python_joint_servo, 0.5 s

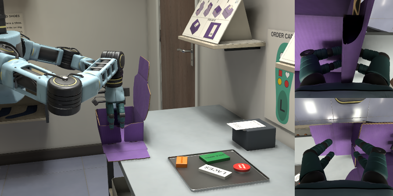R joints 66 50 -66 114 -101 96 153, 443 -166 905, 1 8 -100, 5 100 8, 53, tips 19 -35 132, 19 34 131, -19 34 131, -19 -34 131. L joints 71 32 -87 94 -108 83 152, 480 103 800, 0 0 -100, 1 100 0, 4, tips 19 12 106, 19 -8 105, -19 -9 105, -19 11 106. Torso joints 658. Base. Camera 240 -1521 1326, 22 94 -24, 97 -24 -3
right.servo_j([1.154, 0.871, -1.154, 1.995, -1.756, 1.680, 2.672])
right.gripper.move(0.053)
right.move_thumb(0.019, -0.035, 0.132)
right.move_index(0.019, 0.034, 0.131)
right.move_middle(-0.019, 0.034, 0.131)
right.move_ring(-0.019, -0.034, 0.131)
left.servo_j([1.234, 0.563, -1.522, 1.644, -1.877, 1.450, 2.647])
left.gripper.move(0.004)
left.move_thumb(0.019, 0.012, 0.106)
left.move_index(0.019, -0.008, 0.105)
left.move_middle(-0.019, -0.009, 0.105)
left.move_ring(-0.019, 0.011, 0.106)
torso.move(0.658)
base.move(0.000, 0.000, 0.000)

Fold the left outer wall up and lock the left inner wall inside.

right.servo_j([0.941, 1.333, -1.069, 2.171, -1.611, 1.365, 2.460])
right.gripper.move(0.069)
right.move_thumb(0.019, -0.042, 0.132)
right.move_index(0.019, 0.041, 0.131)
right.move_middle(-0.019, 0.041, 0.131)
right.move_ring(-0.019, -0.041, 0.131)
left.servo_j([1.224, 0.558, -1.530, 1.630, -1.885, 1.437, 2.638])
left.gripper.move(0.000)
left.move_thumb(0.019, 0.006, 0.100)
left.move_index(0.019, 0.002, 0.096)
left.move_middle(-0.019, 0.001, 0.096)
left.move_ring(-0.019, -0.001, 0.096)
